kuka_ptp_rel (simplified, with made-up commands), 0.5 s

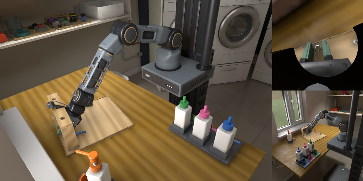R joints 0 65 73 -83 12 97, 730 -35 31, 63 -20 -75, -31 -95 0, 27. Torso joints 535. Base. Camera 849 693 647, -51 -66 -55, -77 64 -5

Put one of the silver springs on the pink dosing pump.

PTP_REL {A1 0.01, A2 0.09, A3 -0.14, A4 0.10, A5 -0.01, A6 -0.20}
GRIP(18.3)
